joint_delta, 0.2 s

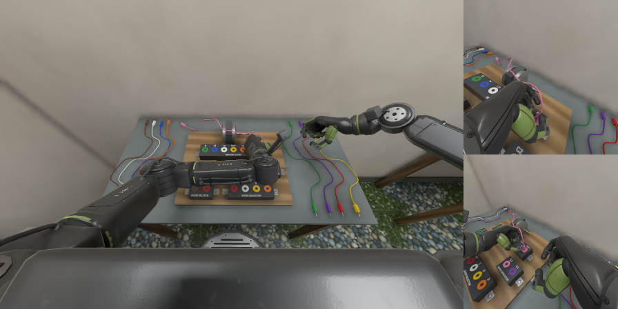R joints 65 77 -76 103 123 -45 -6, 435 -261 150, -25 54 -80, 91 41 -1, 11, tips 17 28 106, 18 65 107, 6 43 74, -10 40 66, -21 39 59. L joints 49 0 -85 96 -10 -95 147, 482 -131 90, 54 -54 -64, -70 -71 1, 12, tips 17 -28 106, 17 -66 108, 7 -44 74, -10 -40 66, -21 -39 60. Torso joints 426. Base. Head 0 56. Camera 93 -3 583, 56 0 -83, 0 -100 0

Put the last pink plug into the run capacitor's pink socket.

R500500500500499500501501t500500500i500500500m500500500r500500500l501500500 L522522526564542462454501i500499500m500500500r500500500l500500500 B500500500 E500499
